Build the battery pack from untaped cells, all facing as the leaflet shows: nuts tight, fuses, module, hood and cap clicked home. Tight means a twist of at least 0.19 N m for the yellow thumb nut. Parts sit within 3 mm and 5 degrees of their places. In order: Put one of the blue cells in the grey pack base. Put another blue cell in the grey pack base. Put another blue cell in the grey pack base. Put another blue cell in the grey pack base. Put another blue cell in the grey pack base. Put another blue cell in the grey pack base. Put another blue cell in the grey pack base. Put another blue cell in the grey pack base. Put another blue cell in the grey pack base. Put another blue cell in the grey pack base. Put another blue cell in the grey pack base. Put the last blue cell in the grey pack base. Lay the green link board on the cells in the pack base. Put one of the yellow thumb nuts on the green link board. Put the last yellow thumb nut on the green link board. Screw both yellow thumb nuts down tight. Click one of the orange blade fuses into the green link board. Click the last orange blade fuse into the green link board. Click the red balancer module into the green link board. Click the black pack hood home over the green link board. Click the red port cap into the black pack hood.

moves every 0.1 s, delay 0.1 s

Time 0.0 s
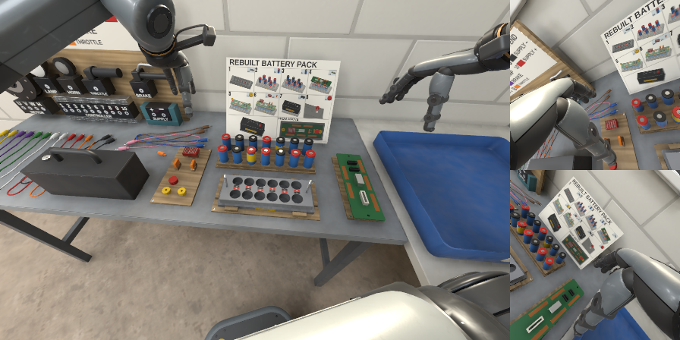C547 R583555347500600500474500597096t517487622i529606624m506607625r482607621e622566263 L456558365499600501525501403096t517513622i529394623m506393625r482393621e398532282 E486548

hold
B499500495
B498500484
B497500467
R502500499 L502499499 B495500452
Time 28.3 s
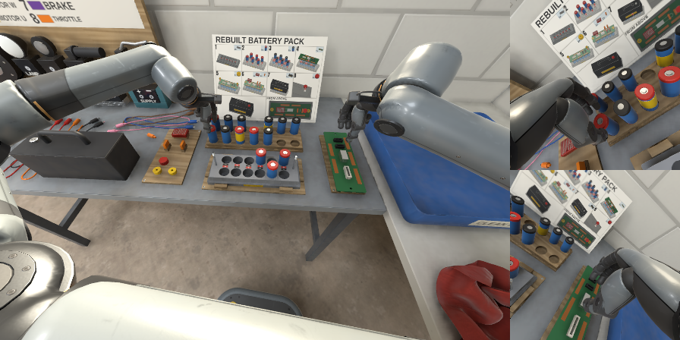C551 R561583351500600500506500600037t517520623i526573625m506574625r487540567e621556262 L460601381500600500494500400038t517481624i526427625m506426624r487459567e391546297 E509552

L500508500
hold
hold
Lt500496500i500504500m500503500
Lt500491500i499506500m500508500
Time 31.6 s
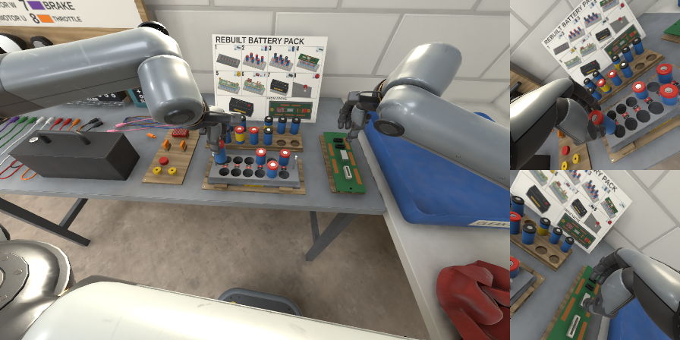C551 R561583351500600500506500600037t517520623i526573625m506574625r487540567e621556262 L475585341500600500494500400024t517474624i525433625m506433624r486458557e387535290 E509552

L501525501
L500524500
L500520499
L500516499
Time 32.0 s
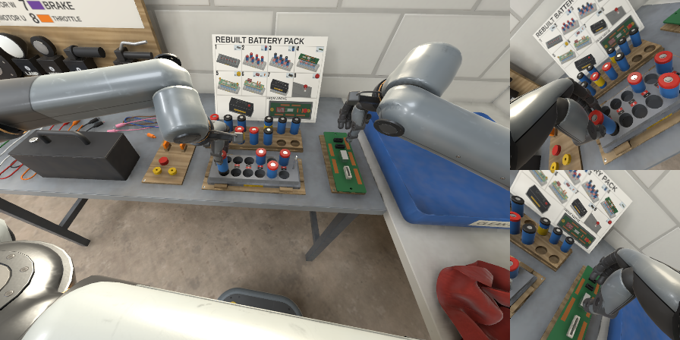C551 R561583351500600500506500600037t517520623i526573625m506574625r487540567e621556261 L475596341500600500494500400024t517474624i525433625m506433624r486458557e387539291 E509552

L500516500
L500517500
L500510500
hold
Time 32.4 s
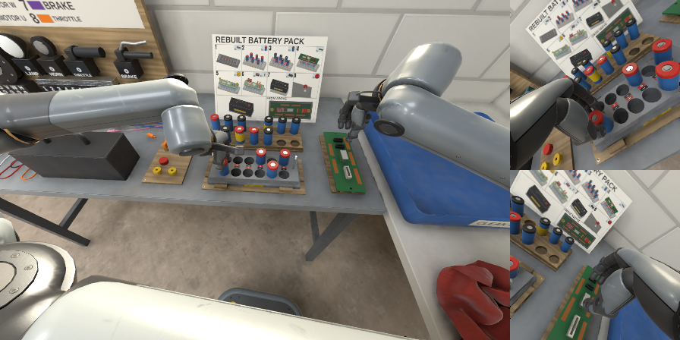C551 R561583351500600500506500600037t517520623i526573625m506574625r487540567e621556262 L475603341500600500494500400024t517474624i525433625m506433624r486458557e387542292 E509552

L500500499
hold
Lt501489497i500506498m500505498
Lt500496499i500502499m500502499
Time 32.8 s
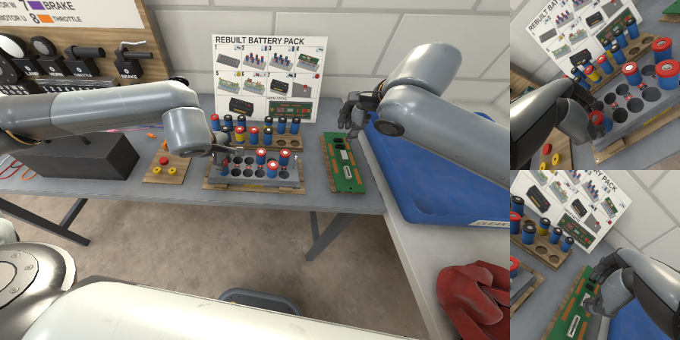C551 R561583351500600500506500600037t517520623i526573625m506574625r487540567e621556262 L475604341500600500494500400024t517474624i525433625m506433624r486458557e387543292 E509552

Lt500501500i500499500m500499500
L500499500t500501500i500499500m500499500
Lt500501500i500498500m500498500
Lt500502500i500497500m500498500
